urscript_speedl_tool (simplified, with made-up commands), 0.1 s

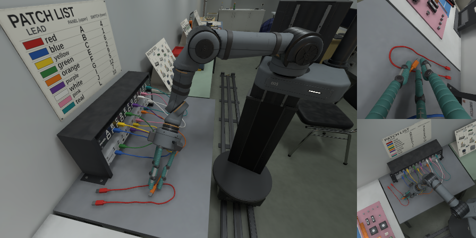R -95 550 300, -29 67 -69, -25 -74 -62, 30. Base. Camera 576, -1 63 77, 100 1 0

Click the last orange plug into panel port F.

speedl(in_tool([0.004, -0.008, 0.010, 0.00, 0.00, 0.00]), a=5)
rq_move(215)
set_base([0.000, 0.000, 0.00])
